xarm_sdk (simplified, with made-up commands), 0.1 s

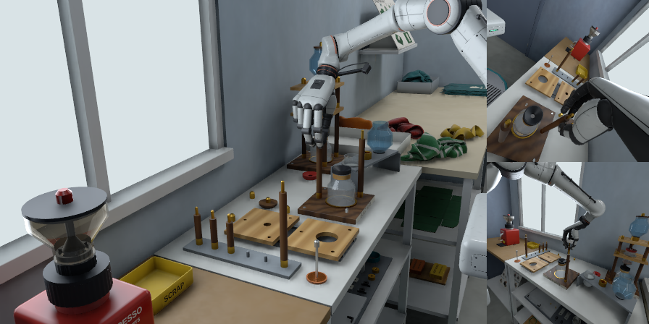R 627 -170 211, 1 0 -100, 9 100 0, 22, tips 21 45 177, 34 88 178, 9 89 178, -14 57 94, -31 55 85. Base. Camera 121 1099 593, 50 -81 -31, -86 -51 -5
arm.set_servo_cartesian([627.3, -170.4, 210.7, 179.9, 0.7, 174.8])
arm.set_gripper_position(138)
arm.move_thumb(21.3, 44.9, 176.5)
arm.move_index(33.8, 88.0, 177.9)
arm.move_middle(8.8, 88.6, 177.8)
arm.move_ring(-13.9, 56.7, 93.7)
arm.move_little(-30.6, 55.1, 84.8)
base.move(0.0, 0.0, 0.0)

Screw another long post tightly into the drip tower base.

arm.set_servo_cartesian([627.1, -170.8, 210.8, 180.4, 0.1, 175.3])
arm.set_gripper_position(96)
arm.move_thumb(21.3, 49.9, 176.6)
arm.move_index(33.8, 83.0, 177.9)
arm.move_middle(8.8, 83.6, 177.8)
arm.move_little(-30.3, 55.1, 84.9)
